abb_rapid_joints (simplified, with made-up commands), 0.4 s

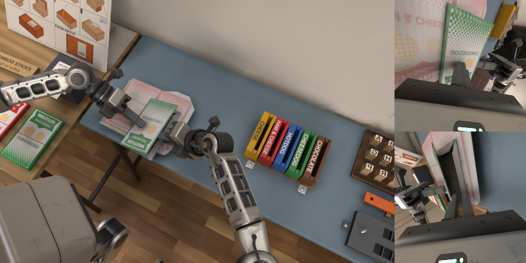R joints 86 21 -86 79 -56 57 -144, 474 76 58, -15 74 -65, 12 -64 -76, 12. L joints 70 64 -69 103 120 -58 38, 464 165 58, 15 -77 -62, 12 -60 79, 0. Torso joints 197. Base. Camera 254 -224 906, 32 26 -91, 63 -77 0
T_ROB_R: MoveAbsJ [85.7,21.4,-86.4,79.4,-56.3,57.5,-144.3], v10, fine, tool0;
T_ROB_R: g_MoveTo 11.7;
T_ROB_L: MoveAbsJ [69.6,63.9,-68.6,102.8,120.5,-57.8,38.0], v10, fine, tool0;
T_ROB_L: g_MoveTo 0.0;
Set_torso [196.7];
Set_base [0.0,0.0,0.0];

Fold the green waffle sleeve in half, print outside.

T_ROB_R: MoveAbsJ [76.3,34.8,-80.8,93.4,-48.2,51.2,-152.8], v150, fine, tool0;
T_ROB_R: g_MoveTo 37.0;
T_ROB_L: MoveAbsJ [69.4,63.5,-71.7,102.7,120.2,-55.0,36.6], v50, fine, tool0;
Set_torso [194.1];
Set_base [-0.1,0.0,0.0];
